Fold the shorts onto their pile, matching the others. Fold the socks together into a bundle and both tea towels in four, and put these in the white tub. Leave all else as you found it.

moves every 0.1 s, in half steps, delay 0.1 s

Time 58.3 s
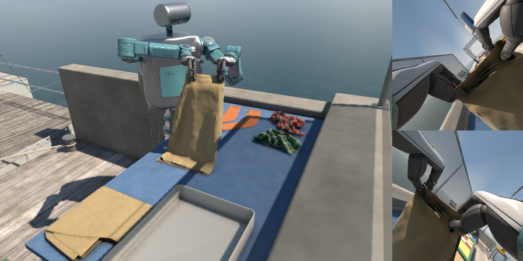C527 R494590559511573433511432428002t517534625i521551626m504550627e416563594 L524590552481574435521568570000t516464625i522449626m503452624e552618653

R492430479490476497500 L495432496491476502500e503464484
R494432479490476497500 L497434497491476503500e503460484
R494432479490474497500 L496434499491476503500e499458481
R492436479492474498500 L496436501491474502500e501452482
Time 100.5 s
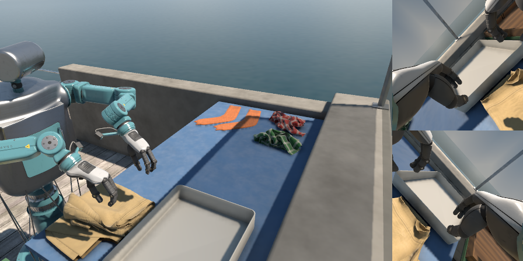C527 R428641418516599494592483466031t515524624i521570626m504570625e328596405 L451641457514598489421517559031t515476624i521430625m504430625e418609549

R498500501 L499500502
R491498503502500501500 L495498511502502501500
R483494507501500502500 L489494522502504501500
R473490513501500504500 L480488534503506503500
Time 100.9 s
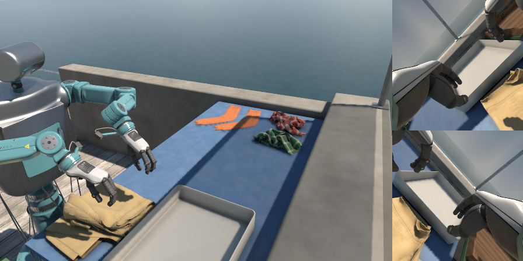C527 R427641418516599494592483466031t515524624i521570626m504570625e327596405 L450641458513599490422517560031t515476624i521430625m504430625e419609551

R462488516503498505500e476482491 L474484546505508506500
R452484519504498507500 L468480559505510506500
R443482523503500509500 L461476568507510506500
R441482524503500509500 L459478573508512507500e511484568
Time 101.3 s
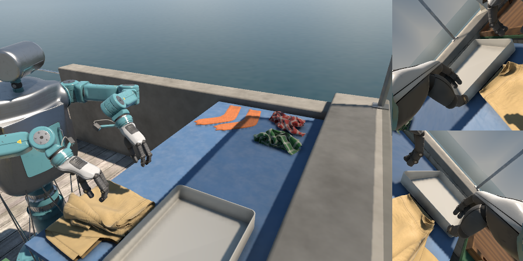C527 R420638421512599496593487466031t515524624i521570626m504570625e323593403 L445638467511599491425514564031t515476624i521430625m504430625e421608559

R441482524503500509500 L457476573508512509500
R441480524503500509500 L457478575508512509500
R441482524503500509500 L459476573508512509500
R448484522504500507500 L464480564507512506500
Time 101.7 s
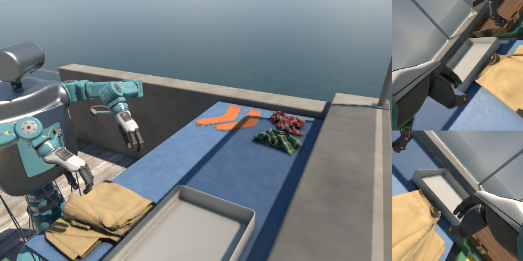C527 R407635426506600498594494466031t515524624i521570626m504570625e316590401 L435633482505600496430507571031t515476624i521430625m504430625e422605573

R457488518504500507500 L470484552507510506500
R469490512502500507500e485486500 L478488537505506506500
R479492508 L484490526503504503500
R488496505 L491494516
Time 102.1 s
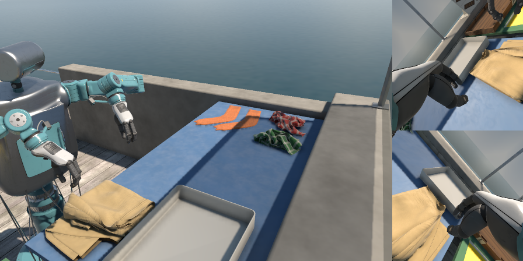C527 R397632430501600500594499466031t515524624i521570626m504570625e311588399 L429630494501600499435501576031t515476624i521430625m504430625e422604582

hold
hold
hold
B501500500
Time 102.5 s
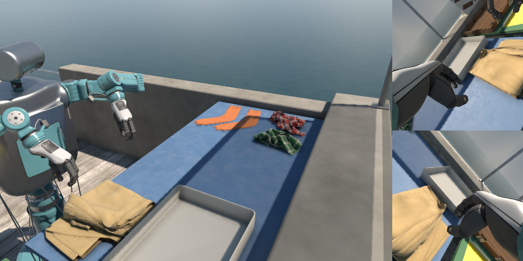C527 R395631430501600500594499466031t515524624i521570626m504570625e310587399 L427629496501600500436501576031t515476624i521430625m504430625e422603584

B509499499
B524497497
B538495495
B545495494
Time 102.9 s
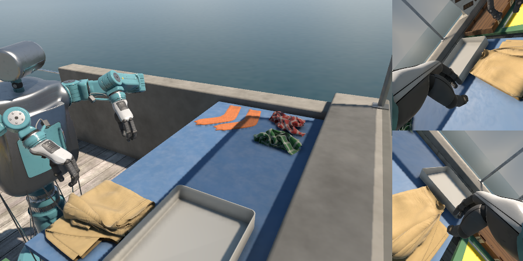C527 R398630428501600500594499466031t515524624i521570626m504570625e313587397 L430628493501600500436501577031t515476624i521430625m504430625e426603581

B541495494
B529497496
R497496503500500500500 L495496503500500500500 B512499498
hold
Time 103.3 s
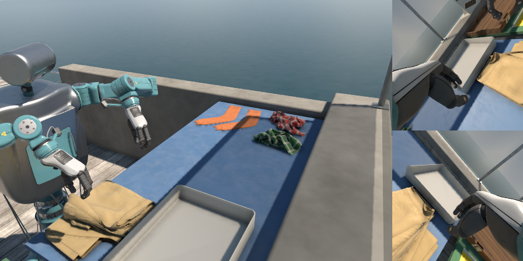C527 R412632415500600500593500464031t515524624i521570626m504570625e326587386 L445629480500600500437500578031t515476624i521430625m504430625e441603568

hold
L500500500
R501504498
hold
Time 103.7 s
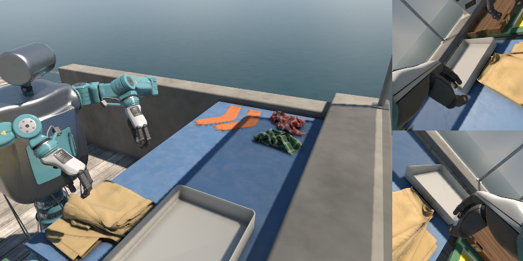C527 R411631416500600500593500464031t515524624i521570626m504570625e325587386 L444629480500600500437500578031t515476624i521430625m504430625e441603568

hold
hold
hold
R499500502500498500500t500495500i500506500m500505500 L499502498500502500500t500506500i500494500m500493500
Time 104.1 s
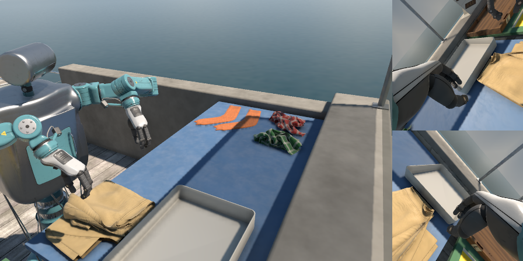C527 R411631416500600500593500464031t515524624i521570626m504570625e325587386 L445629480500600500437500578031t515476624i521430625m504430625e441603568

R501502504500494500500t500493500i500507500m500507500 L497504497500506500500t500507500i500493500
R502504509501490498500 L497508495498510499500
R502504509501486498500 L496512493498512499500
R501506511501482498500 L495514490498514499500
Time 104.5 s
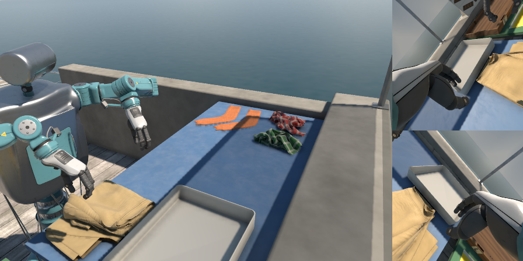C527 R411632417501600500595499468043t515518624i521576626m504576625e325588386 L444630480501600500440501580043t515482624i521424625m504424625e441604569

R502510513501478496500 L493516488496518499500
R502514515501476496500 L496520486496522499500
R501516517499472496500 L496524484496526501500
R503518518499470496500 L494526484496526501500
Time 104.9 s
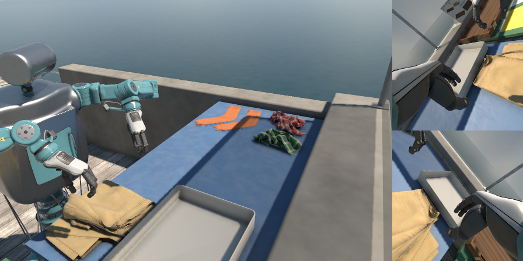C527 R412634420503600501598497483045t515517624i521576626m504577625e323591385 L443633477501600497451503587045t515483624i521423625m504423625e441607569

R504520516501470496500 L494528484496526499500
R504522514501472496500 L497530482496526499500
R503524511501472496500 L499530483496526499500
R503526511501472496500 L498530485496524501500
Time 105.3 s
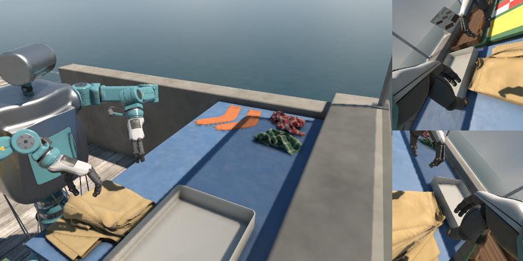C527 R412638423506600502600494507045t515517624i521576626m504577625e322596384 L442640473501600494471506596045t515483624i521423625m504423625e441613569

R505526512501472496500e499512498 L499530483496524501500
R505528512501470496500 L499530483496526499500
R505530510501470496500 L501532484496526499500
R503530509501472496500 L501532484496526499500
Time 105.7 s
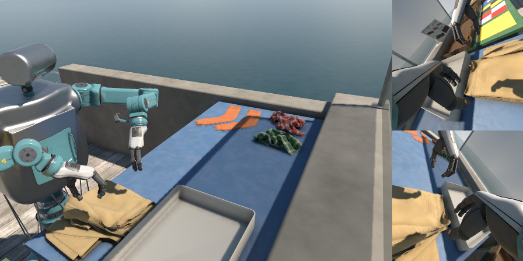C527 R413644426508600504596491528045t515517624i521576626m504577625e322599383 L442646469500600491490509599045t515483624i521423625m504423625e440618567

R504530507501472496500 L501532484496526499500
R502532507501470496500 L503532484496526499500
R502534507499470496500 L503534484496526501500
R503534505499470496500 L503536484496526501500
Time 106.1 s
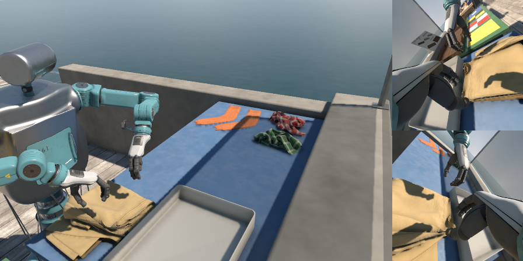C527 R414650427509599506588489545045t515517624i521576626m504577625e323603383 L442652466499599489507511599045t515483624i521423625m504423625e440622565

R505536504501472496500 L505536483496524499500e496516480
R506538502501474498500 L505536483496520499500
R508540500501478498500 L507536483498516499500
R516546494500480500500 L508540481500512500500
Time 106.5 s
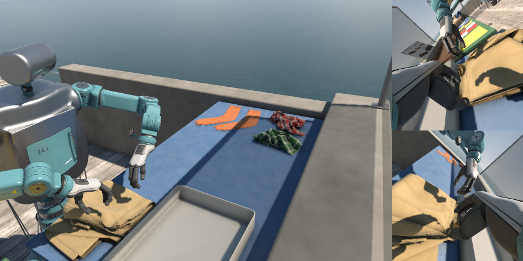C527 R415659428510599509576486564045t515517624i521576626m504577625e327611384 L443661462496599486525514596045t515483624i521423625m504423625e439627559

R524550488500482500500 L511542478500510500500
R532550484500482500500 L516542480501508498500
R534546483498484499500 L518538482501508498500
R534536483498490499500e539518518 L517532484
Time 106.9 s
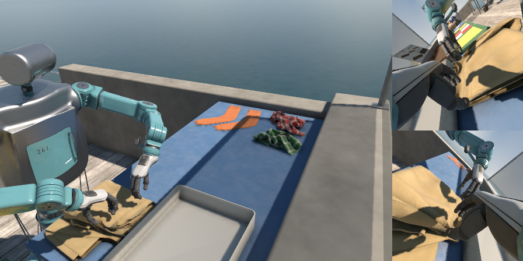C527 R421669426509599511566486574045t515517624i521576626m504577625e335618387 L446670458495599487532514594045t515483624i521423625m504423625e437631552

R532526484e533510516 L517524486
R527516485 L514518489
R524512488 L511512491
R519510491 L510510495
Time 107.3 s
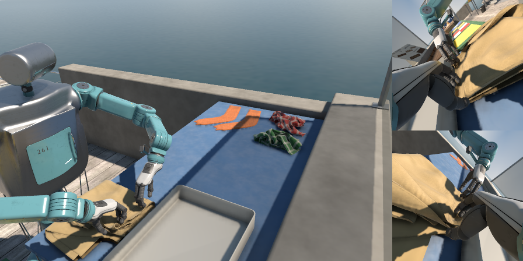C527 R427674423509599511564486576045t515517624i521577626m504577625e339620390 L449674455495599487534514593045t515483624i521423625m504423625e436632549

R514508494500500500500 L507506496
hold
R502500499
hold
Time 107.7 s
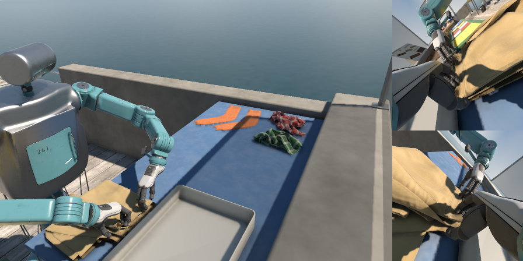C527 R430675422508599511564486576045t515517624i521576626m504577625e342621392 L450676454495599487534514593045t515483624i521423625m504423625e436632547

hold
R498504501 L498504501
R497508503 L495506503499502502500
R496510505501500498500 L494508505
R496508507 L494508505
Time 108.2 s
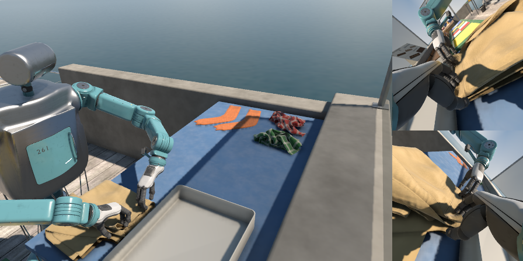C527 R429676422509599511564486576045t515517624i521576626m504577625e342622392 L450677455495599487534514593045t515483624i521423625m504423625e436633548

R496506505
hold
hold
hold
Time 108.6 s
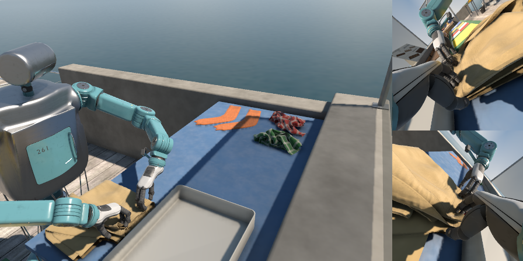C527 R429677423510599511564486576045t515517624i521576626m504577625e341622392 L449677455495599487534514593045t515483624i521423625m504423625e436634548

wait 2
Rt500506500i500494500m500495500 L499500498498500499500t500495500i500505500m500505500
hold
R502500501502498499500i500494500m500495500 L500500500498500501500i500505500
R501500502t500504500i500494500m500495500 L500502500t500497500i500505500m500505500
R501500502501500498500t500504500i500494500m500495500 L499502498t500497500i500505500m500505500
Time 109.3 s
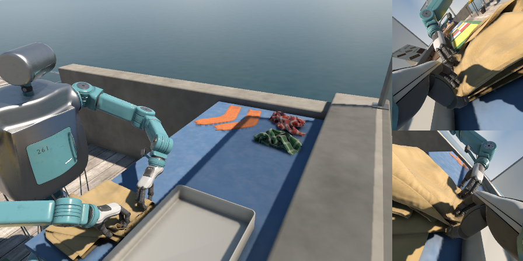C527 R429677423510599512563484576034t515523624i521571626m504572625e342623392 L449677455494599485534516593035t515479624i521428625m504428625e435634549

R499500502501500498500i500494500m500495500 L499500498498500499500i500505500m500505500
R500502500502500499500t500504500i500494500m500494500 L499500498t500497500i500505500m500505500
R502502501t500504500i500494500m500494500 L499500498498500501500t500497500i500505500m500505500
Rt499505500i500493500m500494500 Lt500497500i500505500m500505500
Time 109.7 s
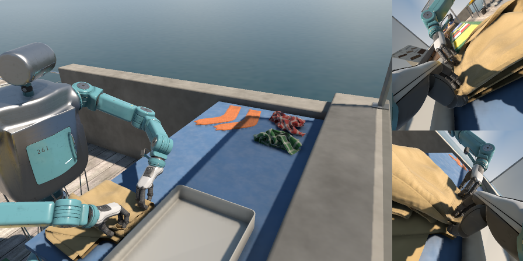C527 R429677424511599513563483576025t516526624i521565626m504567626e341623392 L449678455494599484534516593028t515476624i521433625m504433625e435634549

R501500502501500498500t499505500i500493500m500494500 L501500498498500501500t500496500i500506500m500505500
R501500502502500499500t500505500i500493500m500494500 L499500498i500506500m500505500
R501500502502500499500t500505500i500492499m500494499 L499500498498500501500t500496500i500506500m500505500
Rt500506500i500492499m500493499 L499500498t500496500i500506500m500505500
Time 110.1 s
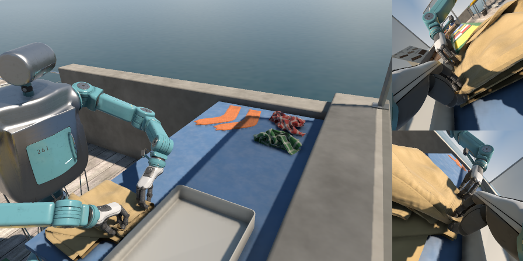C527 R429677424512598514563482576013t515531625i521557626m504560626e341624392 L449677454493598483534518592018t516473624i521440626m504439625e435635549

R502500501501500498500t500506499i500492498m500494499 Lt500496500i500506500m500505500
Rt500507500i500493498m500494500 L499502498498500501500t500496500i500507499m500506499
R499502502502500499500t500503499m500494499 L499502498t500495500i500507499m500506500
R501502502502500499500i499498499m500493499 L499500498t500495500i500506499m500506500
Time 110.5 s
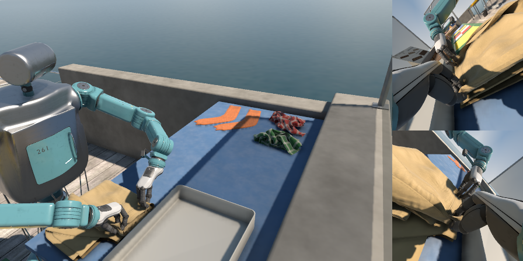C527 R430677424513598515563481575004t515533626i522552626m504554626e341624392 L448678454493598481534520592007t516469624i521447626m504446625e435636549

Rt500511497i498494498m500496498 L499500498498500499500t500494500i500505499m500505500
R502500501501500498500t502525491i497486494m501493495 Lt500493500m501505500
Rt504537484i497478489m501489493 Lt500496499i500502499m501502499
Rt505540481i498474487m501487493 Lt501483495i499511496m501506497
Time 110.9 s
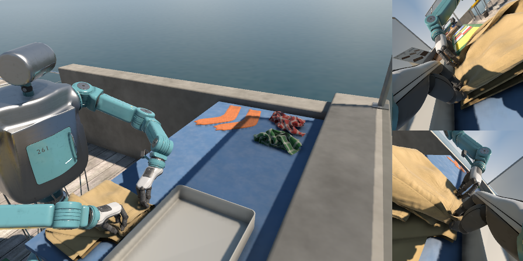C527 R430677425514598516562479575002t515534625i519552626m504552626e341625392 L448677453493598480534521592002t515467626i521450626m504451627e435636549

Lt503470488i497520491m501511494
Lt504461481i496526486m501515492
Rt505540480i497474486
hold
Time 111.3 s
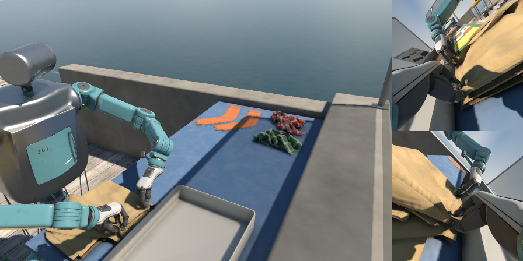C527 R430677425514598516562479575001t515535625i521551626m502552626e341625392 L448677453493598480534521592000t516467625i522452625m507451626e435636549

Lt505460480
Rm503486492
R500500500
R498496501 L498496499
R496490501499500498500 L498490501498500499500
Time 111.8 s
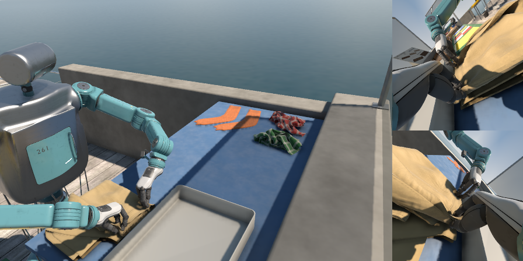C527 R430677425514598516562479575001t515535625i521551626m503552626e341625392 L448677453493598480534521592000t515466625i521452625m504452626e435636549

R493482502 L494482505497500497500
R493474504497500495500 L492474506497500495500e508486521
R489464507496500493500 L489466509496500493500
R485460508496500493500e475474484 L484458510496500493500
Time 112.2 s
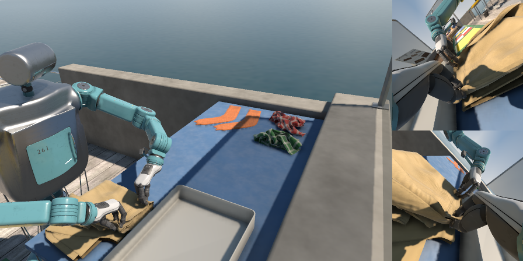C527 R429673426517598514562478576001t515535625i521551626m503552626e337622389 L447673454495598478534522591000t515466625i521452625m504452626e436634553

R481452509495500490500e472466481 L481452513495500490500
R476446512495500490500 L477446514493500489500
R472444517493500489500 L472444517493500489500
R470442518493500488500 L469442520493500489500
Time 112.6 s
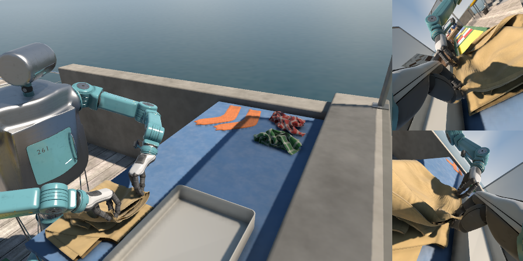C527 R425664427523597511561477576001t515535625i521551626m503552626e333617386 L443664456502597475536523591000t515466625i521452625m504452626e438631558

R465444519493500488500 L468444522493500488500
R465446521493500488500 L468444522493500488500
R467446519493500488500 L468446522493500488500
R470446518493500488500 L469444520493500489500e505470526
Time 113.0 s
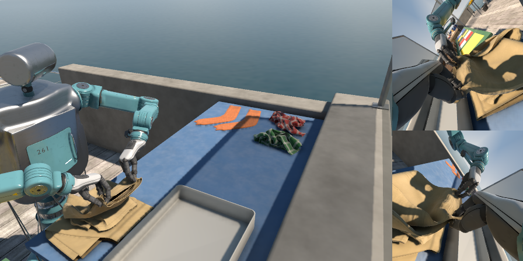C527 R418650432533594505558476578001t515536625i521551626m503552626e322610383 L436650461512594469538524589000t515466625i521452625m504452626e439625567

R473444515493498489500 L472444517493502489500
R478442512493498489500e476470497 L479444515493502488500
R484442510493500488500e480472498 L484444510493500488500
R489442507494500486500e482476499 L489442507491500487500
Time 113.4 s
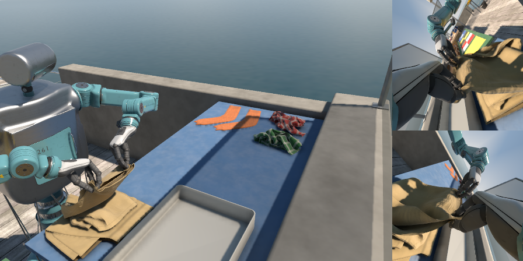C527 R413640434540592500556475579001t515536625i521551626m503552626e318605382 L431640464519592465540526588000t515466625i521452625m504452626e440620570

R491440503492500485500 L492440506491500487500
R493438504491500487500 L493438504492500485500
R493438504491500487500 L493438504492500485500
R495436503492500485500 L493436504492500485500
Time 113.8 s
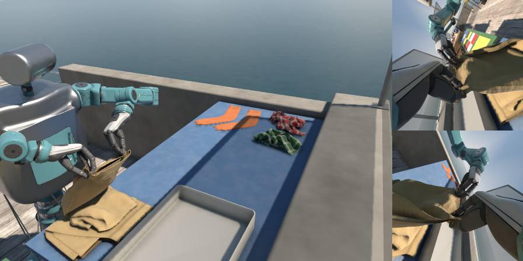C527 R411625435551586495553474580001t515536625i521551626m503552626e314599382 L430625465530586459543527586000t515466625i521452625m504452626e440613571

R495436503492500485500 L494436505492500485500
R495436503492500485500 L494436505492500485500
R495436503490500484500 L497436503492500485500
R496438501490500484500e493474502 L497436503492500485500
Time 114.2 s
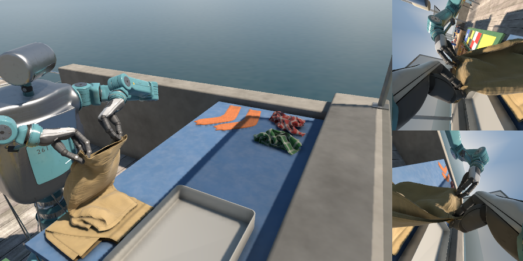C527 R410611436560579490550473582001t515536625i521552626m503552626e313596382 L429611466539580454546527585000t515466625i521452625m504452626e441607570

R498436501492500485500e494474505 L498436501491500487500
R498436501493500488500e498476506 L498438501491500487500
R498436501493500488500 L499436502491500487500
R500438500495500490500 L499438502495500490500
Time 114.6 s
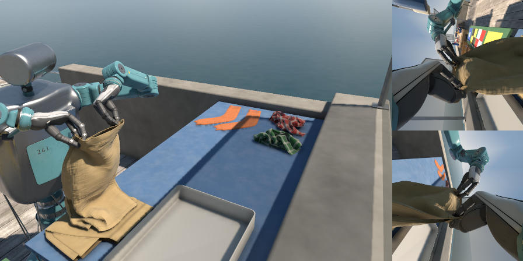C527 R410598436568572485548473584001t515536625i521552626m503552626e312591383 L428598466547572449549527583000t515466625i521452625m504452626e441601569

R502436499495500490500 L502438499495500490500
R503436497494500492500 L502438499495500490500e495464494
R503436497494500492500 L504438499494500492500
R505438497495500490500 L505436497494500492500
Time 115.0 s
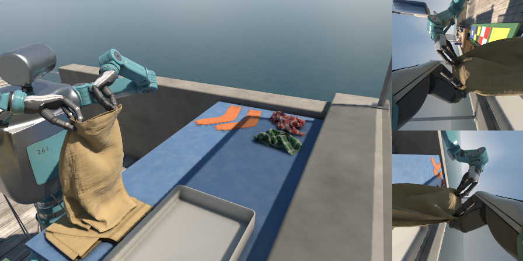C527 R411586435572567482546473585001t516536625i521552626m503552626e314587384 L429586465551567446551527582000t515466625i521452625m504452626e440596567

R506438495495500490500 L506438495494500492500
R508438494495500490500 L507438496495500490500
R507436496495500490500e511472512 L507438496495500490500
R508438494495500490500e511470514 L507438496495500490500
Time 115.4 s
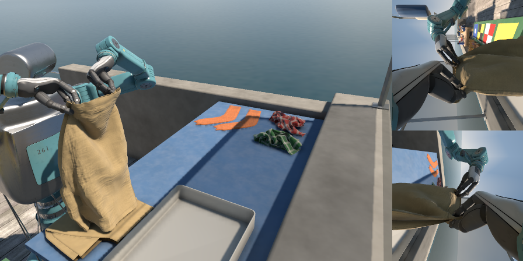C527 R413571434577561480544473586001t516536625i521552626m503552626e317581387 L431570464555561443553527581000t515466625i521452625m504452626e438588563

R508442494494500492500 L507442496494500492500
R508450494496500493500 L509448497496500493500
R507456496498500493500 L509456497496500493500
R506462495497500495500 L505464497
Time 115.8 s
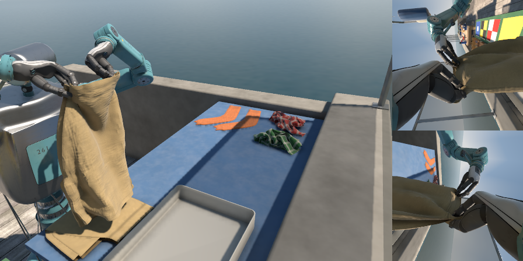C527 R415559433580556478542474587001t516536625i521552626m503552626e320577389 L433558463559556442554526580000t515466625i521452625m504452626e437582560

R505472497497500495500 L505472497497500497500
R505480497 L504480499
R502488499 L502490499499498498500
R500494500 L500496500
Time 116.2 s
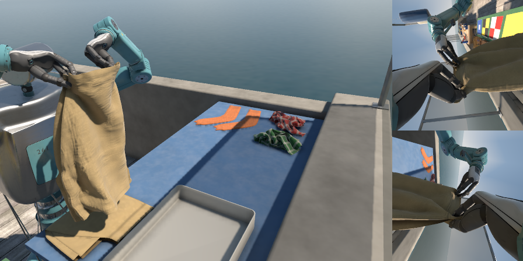C527 R416553432582553477541474587001t516536625i521552626m503552626e321576390 L434553463560554440555527579000t515466625i521452625m504452626e436581559

hold
hold
hold
hold
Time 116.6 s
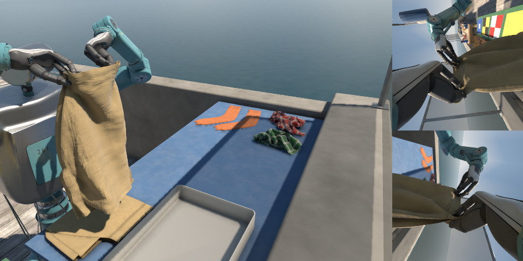C527 R416553433582553477541474587001t516536625i521552626m503552626e321575390 L434553463561553441554526580000t515466625i521452625m504452626e436580559

hold
hold
hold
hold
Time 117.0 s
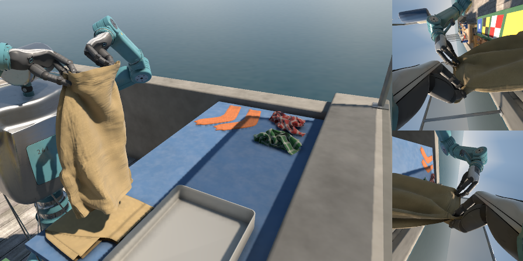C527 R416553433582553477541474587001t516536625i521552626m503552626e321575390 L434553463561553441554526580000t515466625i521452625m504452626e436580559

hold
hold
hold
hold
